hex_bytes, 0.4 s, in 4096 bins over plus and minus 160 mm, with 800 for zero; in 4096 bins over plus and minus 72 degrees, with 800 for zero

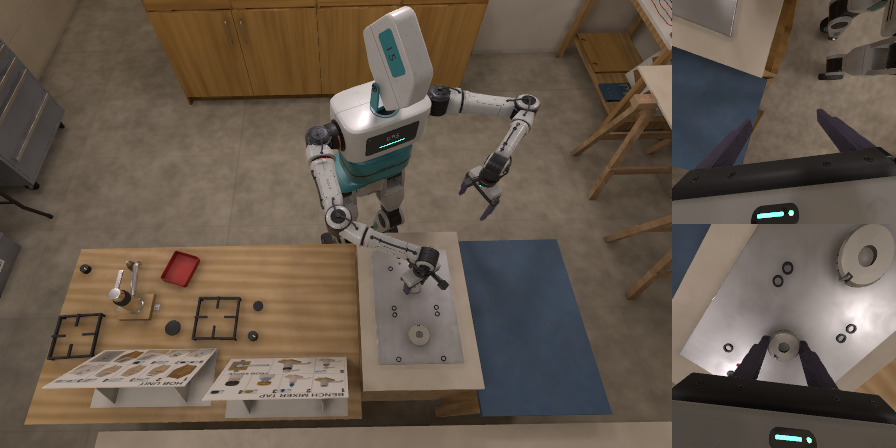R 263 1342 454, 0 100 0, -84 0 -54, 57. L 512 1281 763, 0 100 0, -48 0 88, 120. Base. Camera 2258, -1 88 47, 100 2 0

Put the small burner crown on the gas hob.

7FE8048077F47FC7FF6E38008008008008008000F1800800800
